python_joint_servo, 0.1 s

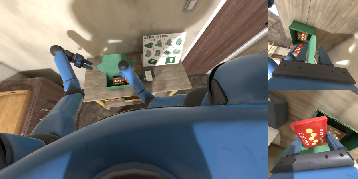R joints -22 14 98 -9 -100 -9, 532 -70 920, 24 -8 -97, -45 87 -18, 84. L joints 11 41 66 36 -111 -89, 644 205 1019, -2 -56 -83, 100 -1 -2, 40. Torso joints 734. Base. Head -16 67. Camera 86 -16 1635, 37 -11 -92, -28 -96 0
right.servo_j([-0.387, 0.242, 1.704, -0.164, -1.751, -0.153])
right.gripper.move(0.084)
left.servo_j([0.199, 0.711, 1.156, 0.630, -1.943, -1.560])
left.gripper.move(0.040)
torso.move(0.734)
base.move(0.000, 0.000, 0.000)
head.move(-0.279, 1.170)

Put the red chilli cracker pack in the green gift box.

right.servo_j([-0.395, 0.301, 1.605, 0.030, -1.695, -0.379])
right.gripper.move(0.078)
